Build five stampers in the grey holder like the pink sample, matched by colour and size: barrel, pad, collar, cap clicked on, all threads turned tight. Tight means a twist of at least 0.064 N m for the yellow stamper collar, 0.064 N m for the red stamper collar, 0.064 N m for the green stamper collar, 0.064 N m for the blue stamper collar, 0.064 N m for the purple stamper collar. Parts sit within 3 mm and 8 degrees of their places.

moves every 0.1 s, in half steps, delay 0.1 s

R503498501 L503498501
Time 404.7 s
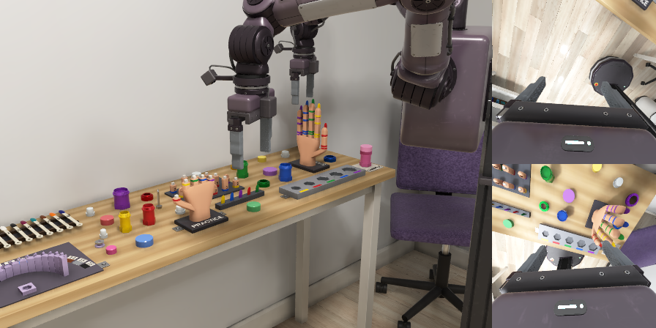C519 R546588668500600500546500589110e618504687 L503582502500600500546500589110e576499483

R503494501 L503494501
R503482501e497484499 L503482501e496484502
R503468501e497468499 L504466500e496466500
R504454500e497458499 L504452500e496456502
R505450502e496458497 L504448500e496456505
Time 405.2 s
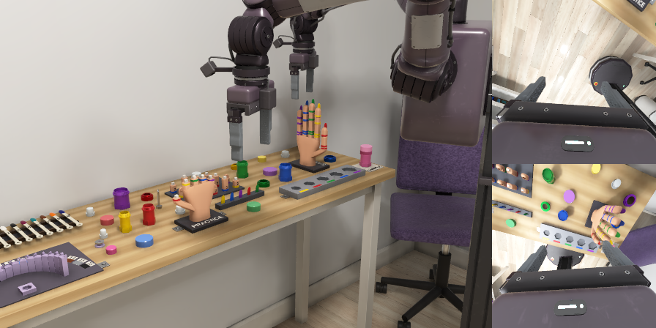C519 R546581668500600500546500589110e618498687 L503575502500600500546500589110e576493483

R503452501e496458497 L503450501e496458505
R503458501e495460498 L503458501e495460503
R503462501e496462500 L503460501e494460501
R503460501e496460500 L503460501e494460501
R503458501e496458497 L504456503e495458503
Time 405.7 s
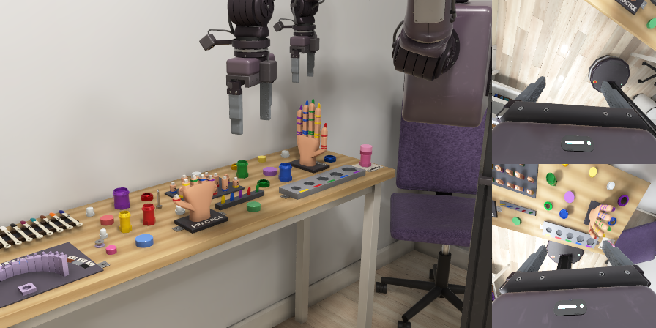C519 R546569668500600500546500589110e618486687 L503563502500600500546500589110e576482484

R503464501e496462500 L505462502e494460501
R504476500e494470501 L504476500e492470497
L503492501
R503500501
hold
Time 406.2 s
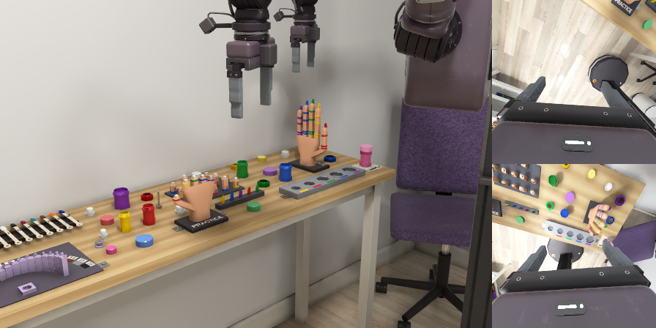C519 R546565668500600500546500589110e618480687 L503559502500600500546500589110e576476483

hold
hold
hold
L502500495501498502500
R503498501 L497508486504494503500
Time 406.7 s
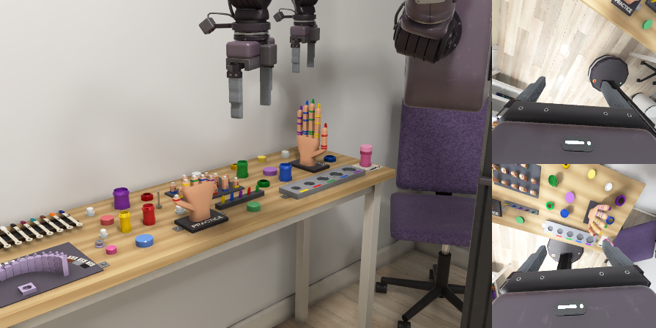C519 R546564668500600500546500589110e618480687 L503558501500600500546500589110e576476483

L493518477508492503500e497526477
L488530468512488505500e496542466
L486546460512486505500e495552460
L486560460513484504500e491564457
L486576464515484503500e487576457
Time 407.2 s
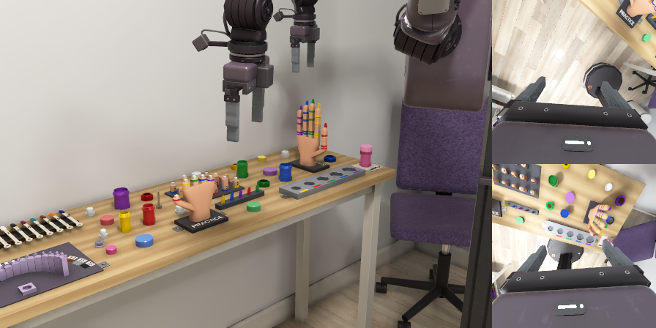C519 R546564668500600500546500589110e618480687 L499569492496599511535491593110e576488473

L486592473513486500500e480586461
L484604486511488499500e468594469
L483616502507492496500e464596478
L483620520506496495500e452596491
L482616534502500495500e442592505
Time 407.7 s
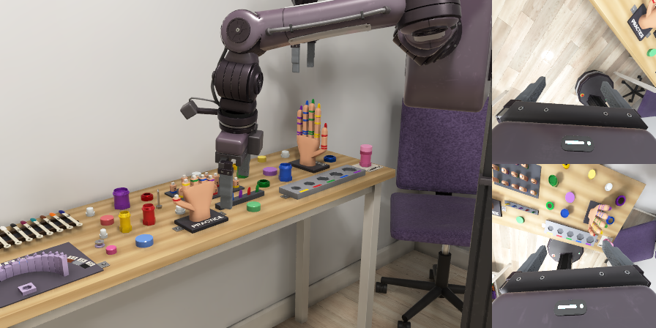C519 R546564668500600500546500589110e618480687 L494600490497598521525480595110e568513466

L478606545497506495500e436582515
L477596552493510495500e433570528
L474580554490514498500e432560535
Re495502498 L475564551487516500500e436546542
L469546545485516501500e440532545
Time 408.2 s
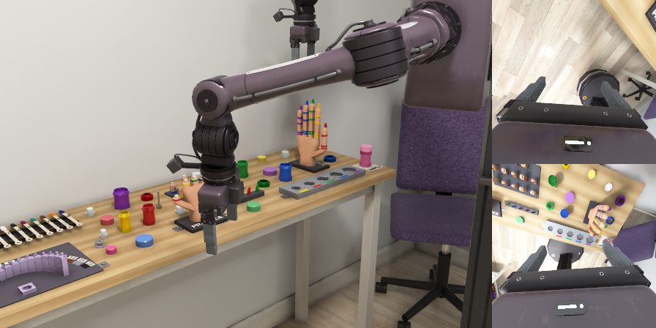C519 R545564668500600500546500589110e618480687 L486626504503599513536487592110e551531473

L465530541484516504500e441518546
L471522531484514504500
L475510522487510505500
L485506515490508503500
L490500507495504503500
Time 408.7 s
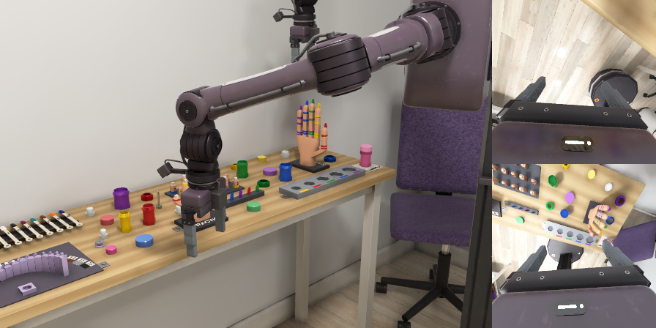C519 R546564669500600500546500589110e618480687 L478631511501600501546499589110e540534483

hold
L503498501
hold
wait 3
L504496500
L505496502
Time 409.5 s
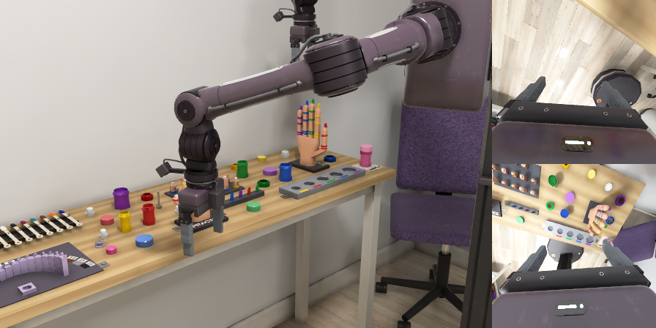C519 R546564668500600500546500589110e618480687 L478631511501600500546499589110e540534483

hold
hold
L503496501
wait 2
L505494502499502503500
hold
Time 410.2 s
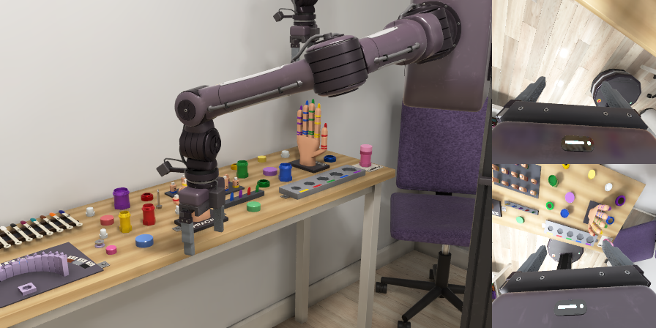C519 R546564668500600500546500589110e618480687 L478631512500600500546500589110e541534482

L503494501
hold
hold
hold
B502501498
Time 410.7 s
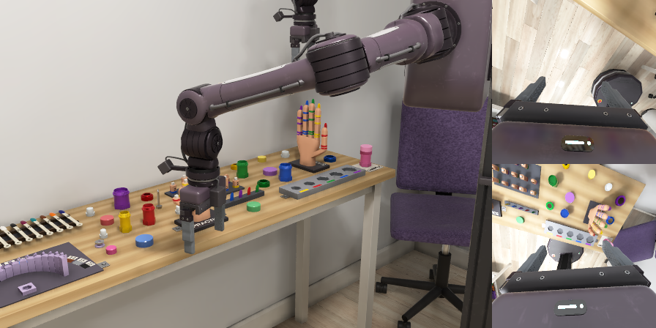C519 R546564668500600500546500589110e618480687 L478630512500600500547500588110e541534482

B508504491
B517509480
L499502503 B526514470
B534518461
B540521455
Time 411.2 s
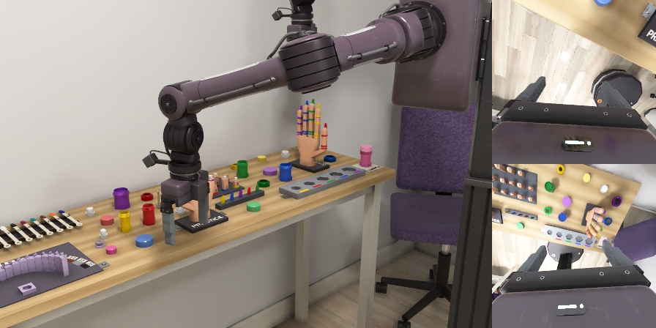C519 R542564676500600500554500584110e615480688 L461630526500600500554500584110e520534491

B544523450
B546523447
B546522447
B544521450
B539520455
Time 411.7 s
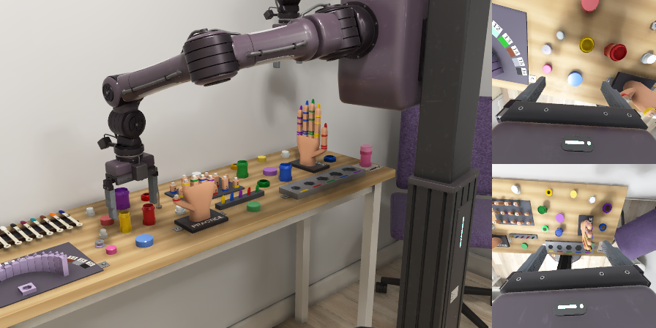C519 R535564694500600500569500572110e610480692 L426631563500600500570500572110e478534517

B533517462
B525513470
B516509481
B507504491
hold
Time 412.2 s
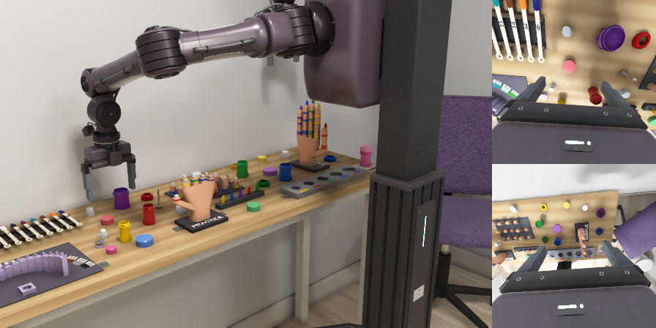C519 R533564704500600500576500565110e608480694 L412631584500600500576500564110e459534532

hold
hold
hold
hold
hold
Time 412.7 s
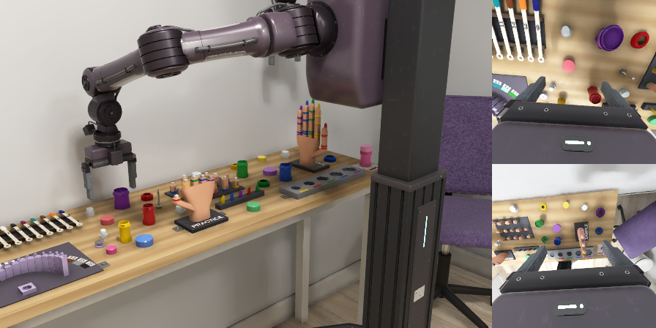C519 R534564704500600500576500565110e608480694 L412631584500600500576500565110e459534533

hold
hold
R504516483500488500460 L509498492
R503536466500474500460 L516502485500500500460
R500556445500466500460 L523506473500500500460
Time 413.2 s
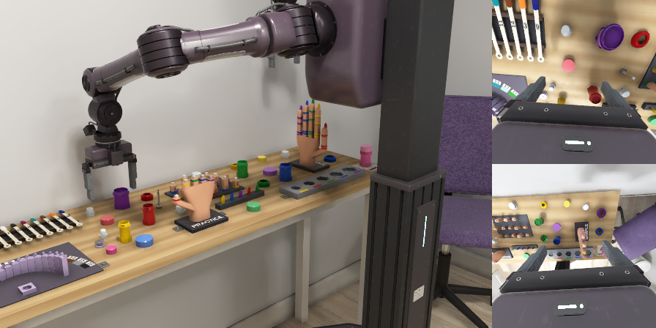C519 R534568700501600500570500572110e607481695 L414631582500600500576500565110e460534531

R500572429500464500500 L527508465500502500460
R501584419499460502461e468522510 L530508462
R502588415499458502500e457522508 L530506465500502500460
R502588415500462500500e444528507 L526504470500500500460
R502590418500466503500e436534503 L521504476500500500500
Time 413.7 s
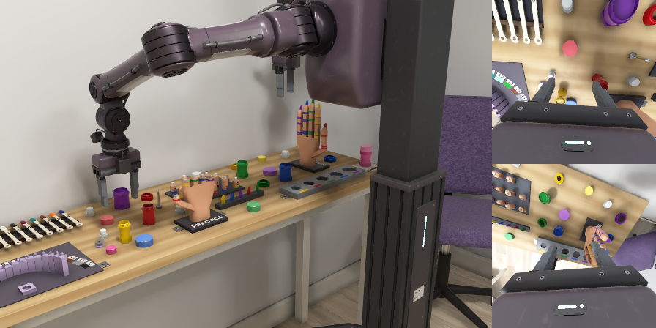C519 R533591678501600500539499592070e597487697 L421633573500600500577500564059e464531522

R501596425499470502500e432542502 L516504482
R502600436499476502500e428550498 L512500489
R502606454499482502500e435570505 L507500495
R502606470499484502500e450590512 L504498498
R503596487500484500500
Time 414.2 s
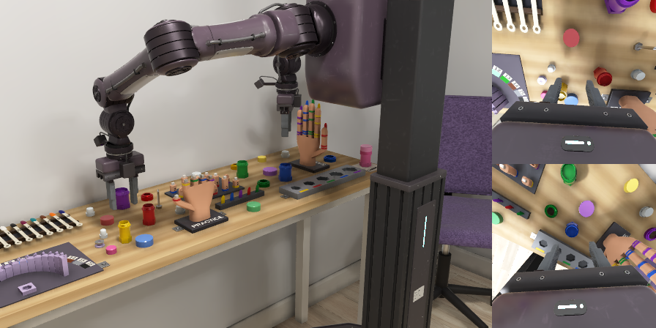C519 R533623662501600499516500599058e580504699 L423634570500600500577500564047e466530520

R503578497502486501500e475566505
R504556498500490503500e492562509
R504536498499494502500e504552511
R502516501500496500500e502532507
Re499510502 L503498500
